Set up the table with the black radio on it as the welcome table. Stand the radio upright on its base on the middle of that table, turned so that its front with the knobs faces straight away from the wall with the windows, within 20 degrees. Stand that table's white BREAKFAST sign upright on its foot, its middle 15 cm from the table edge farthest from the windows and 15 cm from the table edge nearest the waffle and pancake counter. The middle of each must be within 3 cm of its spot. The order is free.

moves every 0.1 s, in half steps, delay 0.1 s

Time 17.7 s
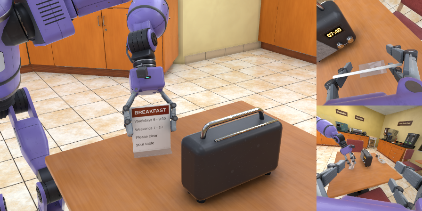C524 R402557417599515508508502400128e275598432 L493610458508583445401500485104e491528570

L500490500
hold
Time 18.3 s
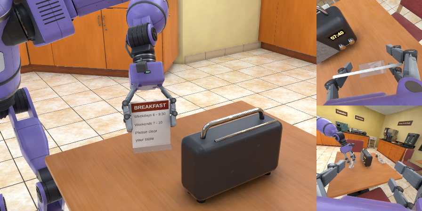C524 R402558417599515508508502400128e275598432 L493608458509583445401500484104e491528571

L545498530500482500500
L565498546500474500500
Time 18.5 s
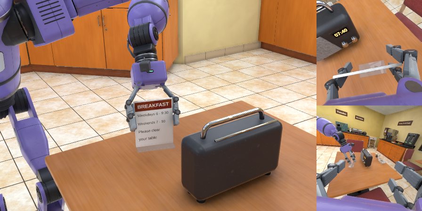C524 R402558417599515508508502400128e275598432 L497608460511583445402500480104e491528573

L580498556500468500500
L587500561500464500500
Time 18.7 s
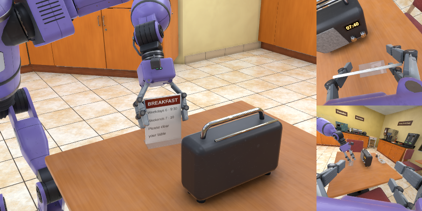C524 R402557417599515508508502400128e275598432 L505608466517583447405500469104e490529577

L590498562500464500500
L590498562501464498500
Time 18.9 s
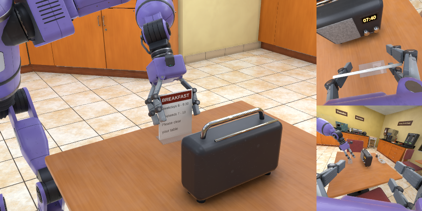C524 R402557417599515508508502400128e275598432 L514608473524583449410499456104e488530582

L590498562501464498500e488500528
L590498562500462500500e490496519
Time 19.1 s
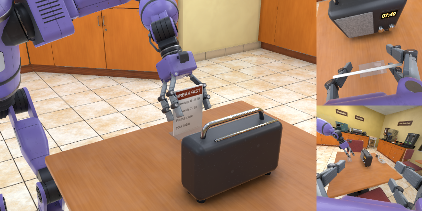C524 R402557417599515508508502400128e275598432 L524607479531583453417500445104e487532586

L588500565500462500500
L588498563501464498500
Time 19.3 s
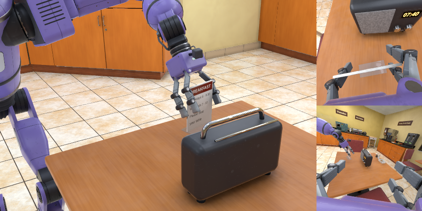C524 R402558417599515508508502400128e275598432 L534607487537583458426499433104e486531588

L590498562501464498500
L590498562500464500500
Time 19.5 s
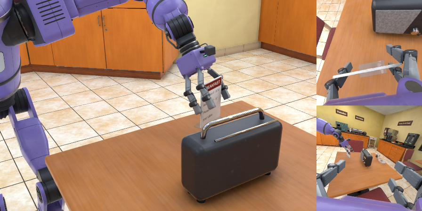C524 R402557417599515508508502400128e275598432 L544607494542583464435500424104e485532590

L587500561500464500500
L588502563501462498500e506492484
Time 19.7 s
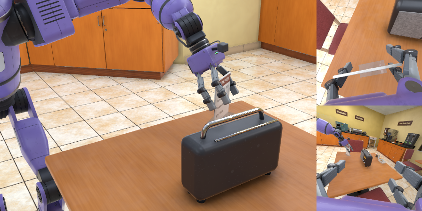C524 R402557417599515508507502400128e275598432 L554607501547583470446499416104e485532590

L575518552501468498500
L547544534502480500500
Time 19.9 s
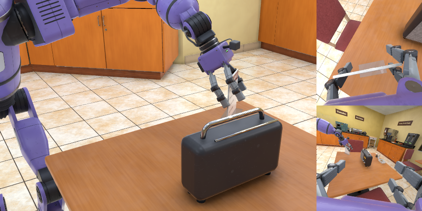C524 R402557417599515508507502400128e275597432 L563608507551583477459499409104e486532589

L525552519501490498500
L510542506500496498500
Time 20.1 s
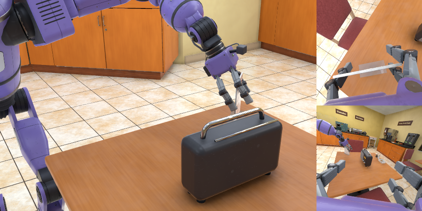C524 R402558417599515508507502400128e275597433 L567613510552583480465500406104e487531586

L500526500500500500523
hold
